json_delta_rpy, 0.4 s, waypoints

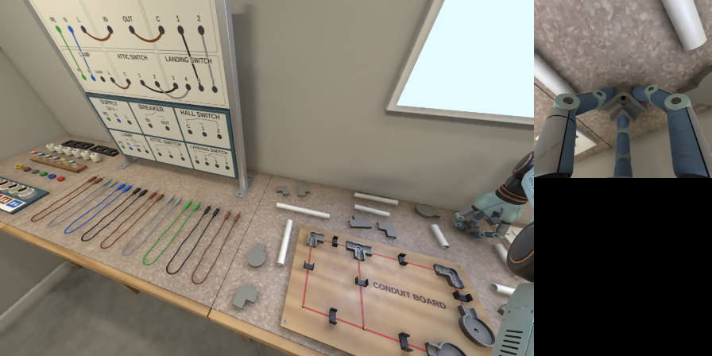R 523 -397 22, -1 0 -100, 95 31 -1, 31, tips 0 -23 146, 21 12 146, -21 12 146. Base. Camera 70 223 543, 75 12 -65, 16 -99 0

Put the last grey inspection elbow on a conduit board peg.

{"arm": {"position": {"x": -36.7, "y": 65.5, "z": 33.4}, "rotation": {"roll": -0.1, "pitch": -0.4, "yaw": -0.4}, "grip": 0.11, "thumb": {"thumb_x": 0.0, "thumb_y": 6.1, "thumb_z": -2.1}, "index": {"index_x": -7.1, "index_y": -3.0, "index_z": -3.0}, "middle": {"middle_x": 8.1, "middle_y": -5.0, "middle_z": -3.1}}, "base": {"forward": -0.4, "left": 0.0, "turn_left": 0.0}}
